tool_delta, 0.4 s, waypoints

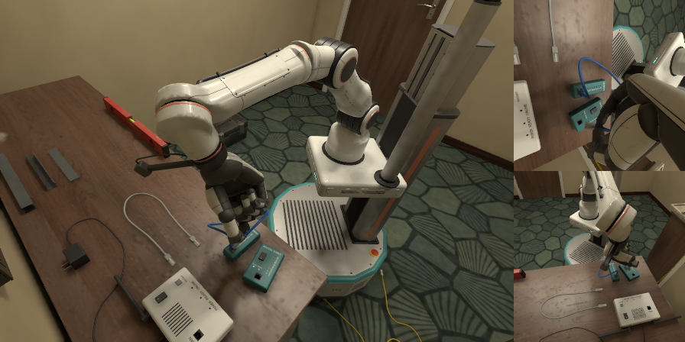R 6 494 310, 37 68 -64, 24 59 77, 0, tips 24 51 154, 26 80 157, 9 63 91, -14 60 82, -31 59 74. Camera 1402, 5 68 73, 100 -7 0

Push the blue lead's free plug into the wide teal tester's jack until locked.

R500491506502505534501t501503499i501496498m500500500r500500500l500500501
